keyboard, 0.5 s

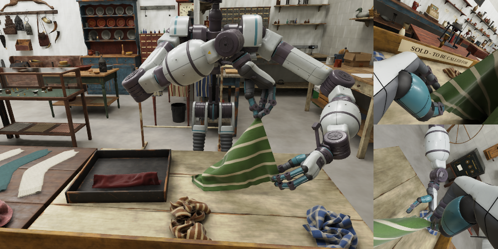R 240 272 801, -4 93 -37, 99 10 14, 0, tips 19 50 153, 26 63 155, 6 58 153. L 316 495 761, -85 48 21, 24 0 97, 30, tips 21 -33 153, 30 -83 155, 6 -83 155. Base. Camera 1402, -1 36 93, 100 2 0

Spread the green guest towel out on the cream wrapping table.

L> x17 thumb 0 -7 0 index 0 11 -1 middle 0 10 -1
